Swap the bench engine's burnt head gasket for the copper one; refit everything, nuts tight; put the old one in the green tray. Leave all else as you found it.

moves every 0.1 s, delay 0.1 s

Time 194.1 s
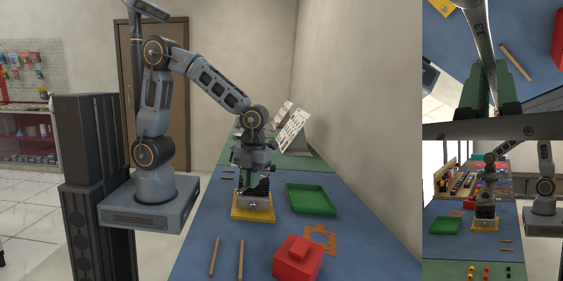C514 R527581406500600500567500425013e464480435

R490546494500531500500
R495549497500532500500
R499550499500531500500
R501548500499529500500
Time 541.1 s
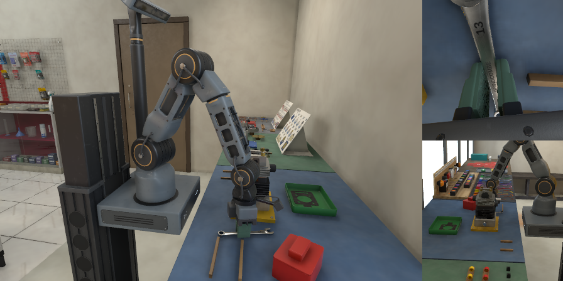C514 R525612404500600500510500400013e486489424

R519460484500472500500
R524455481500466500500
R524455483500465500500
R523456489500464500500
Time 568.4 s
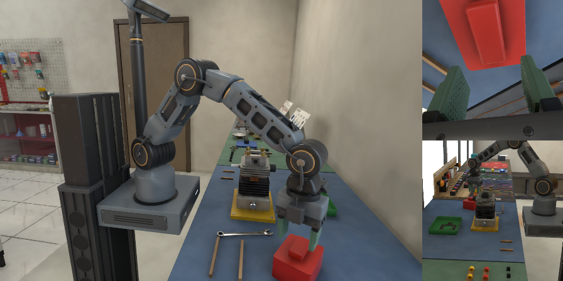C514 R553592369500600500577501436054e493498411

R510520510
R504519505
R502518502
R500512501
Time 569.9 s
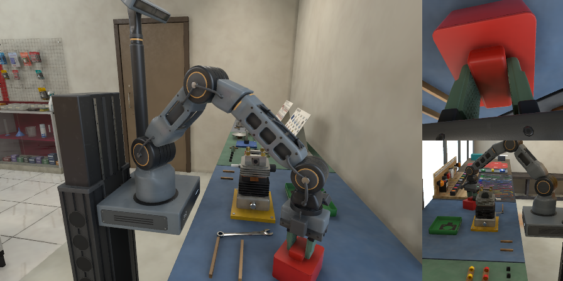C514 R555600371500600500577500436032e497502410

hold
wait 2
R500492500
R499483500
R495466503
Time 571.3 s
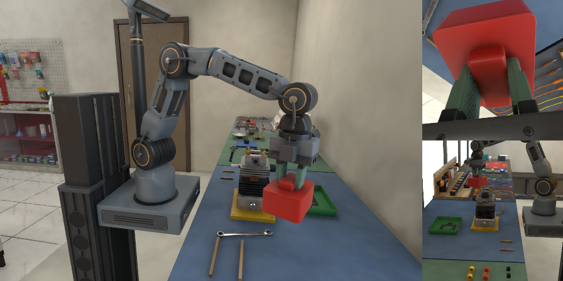C514 R546555379500600500581500441032e477485424

R493470531500495500500
R494476537500493501500
R495482543500492501500
R497488549500492500500
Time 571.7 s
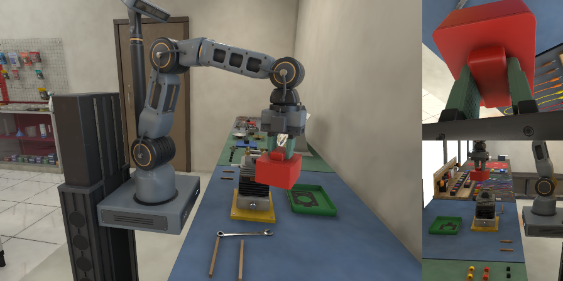C514 R544544394500600499586500449032e469481432

R497492552501491500500
R498493554501491500500
R498494555501491500500
R498494555500491500500
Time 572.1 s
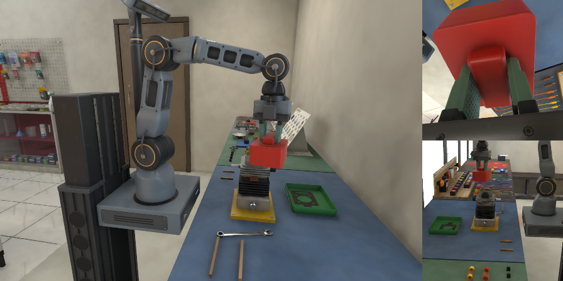C514 R543541417500600500592500461032e461480438

R498494555500490500500
R498495554501490500500
R498497553501491500500
R498503548501491500500
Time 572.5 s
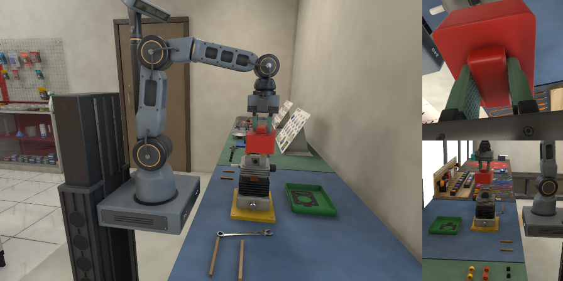C514 R541539443500600500597500476032e457479441

R499509540500491500500
R500518524500494500500
R501526509
R501529500
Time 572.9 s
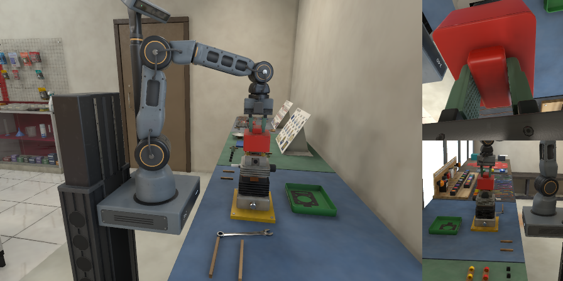C514 R541546452500600500599500483032e459479442

R500527499
R500517500
hold
hold
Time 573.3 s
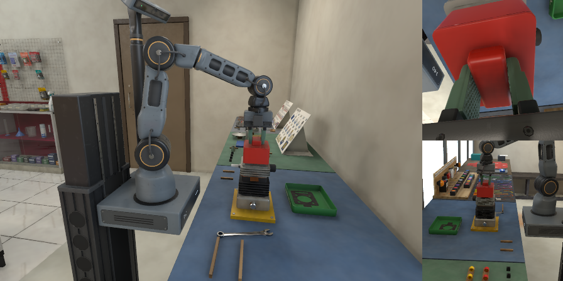C514 R541554452500600500599500483032e460480442

hold
hold
R499505500
R499510500
R499513500
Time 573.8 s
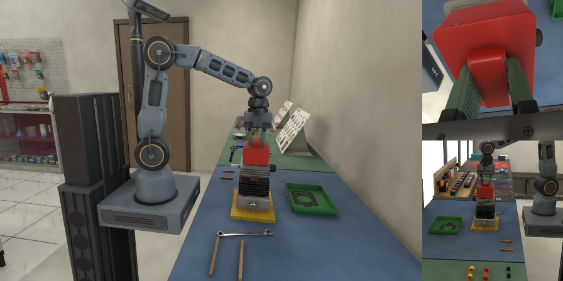C514 R541556452500600500598500483032e461480442

R500514499
R500515499500500500500
R499514499
hold
hold
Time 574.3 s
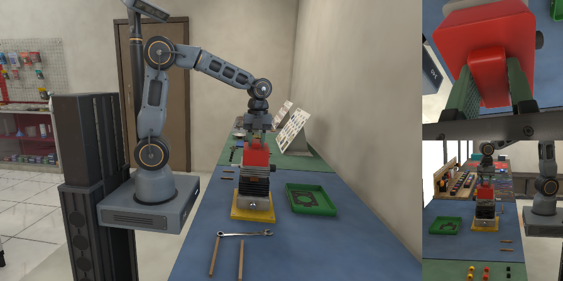C514 R541556452500600500598500483032e461480442

R499505499
R499498499
R499497499
R499496499
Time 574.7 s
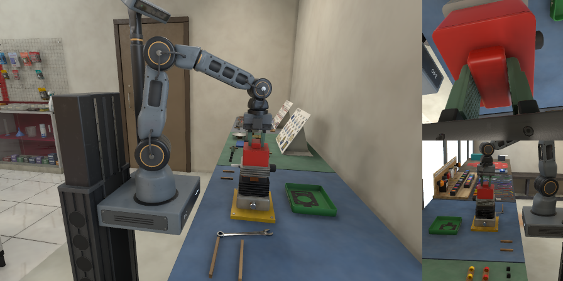C514 R541556452500600500598500483032e460480442

hold
hold
R499497499
R500499500500500500529
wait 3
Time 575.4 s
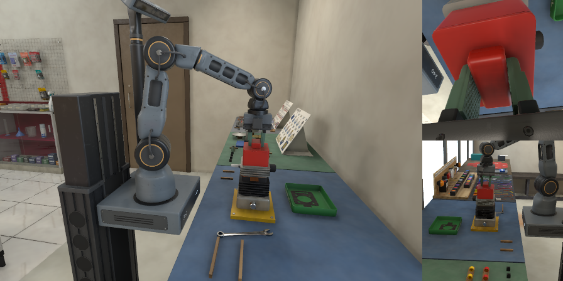C514 R541556452500600500598500483032e461480442

hold
hold
hold
hold
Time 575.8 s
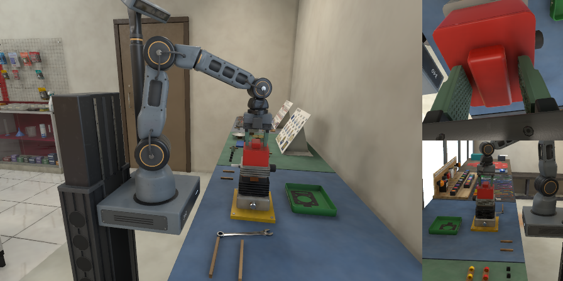C514 R541556452500600500598500483061e461480442

R500498500
R498483500
R495468499500500500508
R486468498
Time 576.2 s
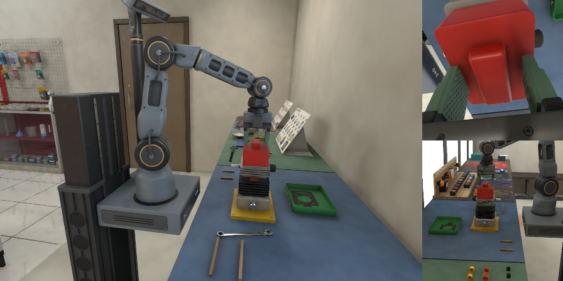C514 R541551452500600500598500483061e458479442

R477477497500500500521
R467486496
R460491494500500500529
R457494494
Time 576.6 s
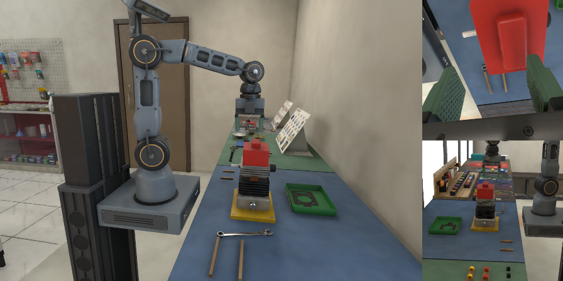C514 R527542450501600500599499483083e443479440

R459495495
R474497497
hold
hold
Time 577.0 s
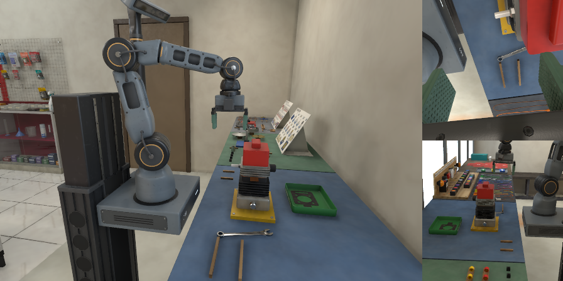C514 R516540449501600500599499483094e431482438

R501501500
hold
hold
hold
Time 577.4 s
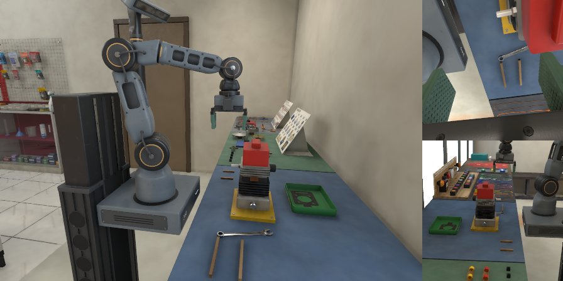C514 R516540449500600500599500483094e432482438

hold
hold
hold
hold
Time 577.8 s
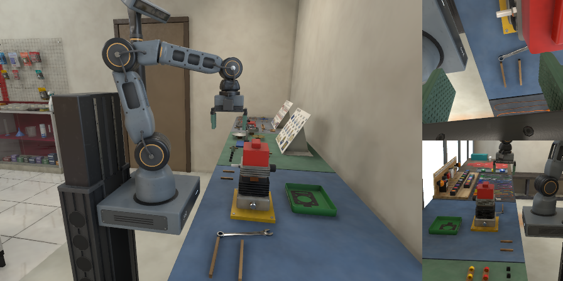C514 R516540449500600500599500483094e432482438

hold
hold
hold
hold
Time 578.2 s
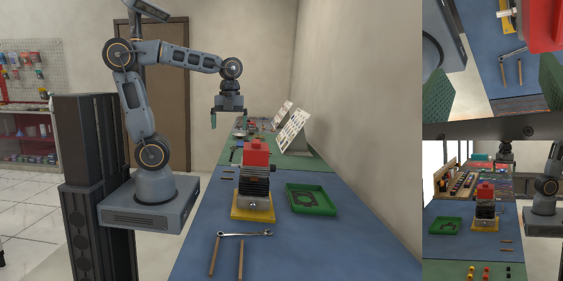C514 R516540449500600500599500483094e432482438

done
